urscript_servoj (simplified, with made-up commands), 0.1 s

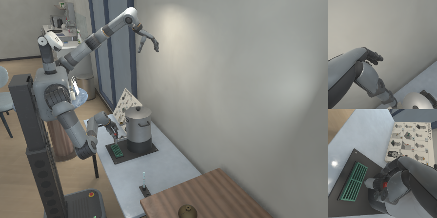R joints 17 34 -73 118 0 -64 1, 380 15 160, 37 -28 -89, 27 95 -19, 35, tips 16 21 124, 26 74 125, 6 72 125, -13 42 57. L joints 122 32 -67 40 -98 93 -146, 631 -25 779, 0 0 -100, -100 0 0, 96, tips 17 13 122, 29 -106 123, 6 -107 125, -18 -107 121. Torso joints 784. Base. Camera 174 -1391 1115, 34 82 -46, 93 -38 2
right: servoj([0.2983, 0.5910, -1.2811, 2.0603, -0.0017, -1.1168, 0.0144])
right: rq_move(161)
right: set_thumb([0.016, 0.021, 0.124])
right: set_index([0.026, 0.074, 0.125])
right: set_middle([0.006, 0.072, 0.125])
right: set_ring([-0.013, 0.042, 0.057])
left: servoj([2.1222, 0.5591, -1.1691, 0.7031, -1.7093, 1.6232, -2.5407])
left: rq_move(0)
left: set_thumb([0.017, 0.013, 0.122])
left: set_index([0.029, -0.106, 0.123])
left: set_middle([0.006, -0.107, 0.125])
left: set_ring([-0.018, -0.107, 0.121])
set_torso([0.784])
set_base([0.000, 0.000, 0.0000])

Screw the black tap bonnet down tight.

right: servoj([0.4165, 0.7201, -1.3283, 2.1106, 0.2471, -0.9388, -0.2543])
right: rq_move(152)
right: set_thumb([0.016, 0.019, 0.124])
right: set_index([0.026, 0.076, 0.125])
right: set_middle([0.006, 0.074, 0.125])
right: set_ring([-0.013, 0.041, 0.061])
left: servoj([2.1220, 0.5591, -1.1691, 0.7022, -1.7092, 1.6235, -2.5416])
set_base([0.000, 0.000, 0.0001])
